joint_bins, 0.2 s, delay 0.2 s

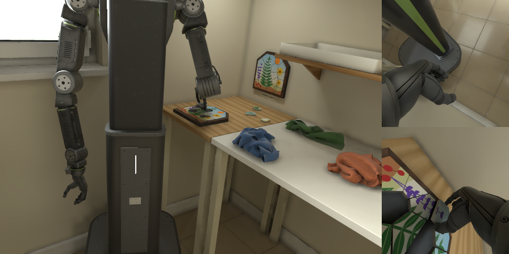R joints -28 12 20 114 31 -52 -40, 339 -361 839, 9 -24 -97, 95 32 1, 33, tips 12 8 104, 13 69 105, 6 37 53, -8 35 47, -18 35 43. L joints -7 15 -104 26 -21 -12 35, -64 266 530, -8 60 -80, 6 80 60, 40, tips 13 -13 104, 18 -66 105, 3 -66 106, -10 -66 102, -23 -68 92. Torso joints 854. Base. Camera -1234 24 1335, 91 -19 -37, -18 -98 8

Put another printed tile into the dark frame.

127 128 128 127 129 130 127 56 128 128 128 128 128 128 128 128 128 128 128 128 128 128 128 128 128 128 128 128 128 128 127 128 128 128 128 128 128 128 128 128 128 128 128 128 128 128 128 128 128 128
